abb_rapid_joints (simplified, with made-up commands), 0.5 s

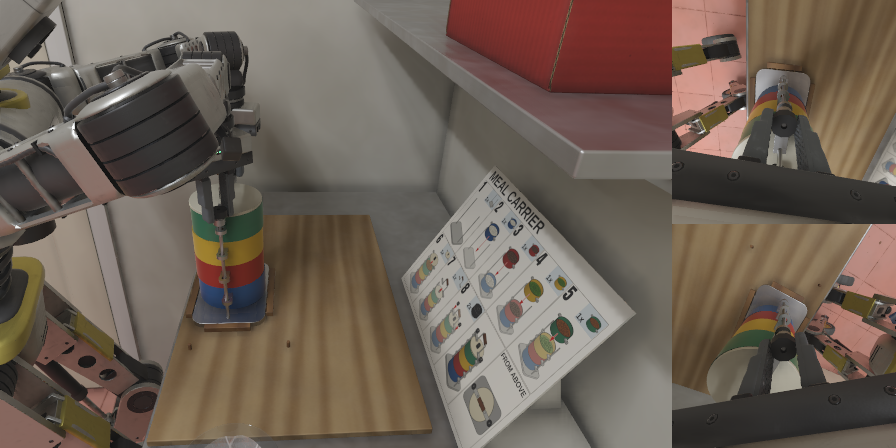R joints 122 40 -102 122 -65 85 144, 331 -118 240, 0 0 -100, -91 -41 -1, 24. L joints 98 22 -78 104 101 -102 -28, 378 38 242, 0 0 -100, 92 -39 0, 24. Torso joints 387. Base. Camera 262 -792 599, 32 81 -50, 94 -35 4
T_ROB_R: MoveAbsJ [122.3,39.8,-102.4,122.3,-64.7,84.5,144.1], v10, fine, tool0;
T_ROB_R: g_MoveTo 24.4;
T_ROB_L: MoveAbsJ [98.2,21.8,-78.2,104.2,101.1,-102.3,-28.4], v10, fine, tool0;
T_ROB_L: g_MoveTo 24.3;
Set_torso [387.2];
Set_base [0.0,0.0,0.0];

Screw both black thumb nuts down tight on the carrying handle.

T_ROB_R: MoveAbsJ [124.4,40.0,-104.7,122.5,-63.9,83.3,161.8], v20, fine, tool0;
T_ROB_R: g_MoveTo 0.0;
T_ROB_L: MoveAbsJ [100.3,22.2,-80.6,104.1,102.6,-100.3,-47.6], v20, fine, tool0;
T_ROB_L: g_MoveTo 0.0;
